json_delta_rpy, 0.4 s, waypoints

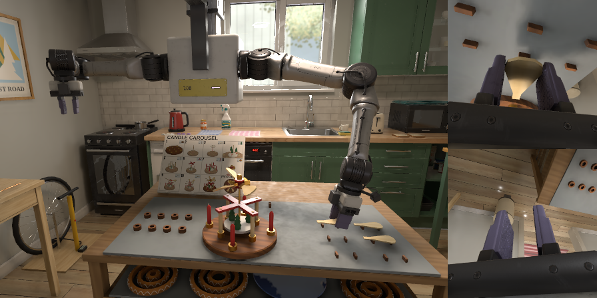R 340 -430 1287, 1 0 -100, -48 87 0, 28. L 348 514 939, -1 -18 -98, 99 14 -3, 41. Base. Camera 1160 301 1360, -95 -19 -23, -19 98 -1

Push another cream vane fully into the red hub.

{"right": {"position": {"x": 0.1, "y": 0.0, "z": 0.1}}, "left": {"position": {"x": -30.5, "y": -78.1, "z": 77.8}, "rotation": {"roll": -2.2, "pitch": 12.0, "yaw": 20.7}, "grip": 0.33}, "base": {"forward": 0.4, "left": 0.0, "turn_left": 0.0}}
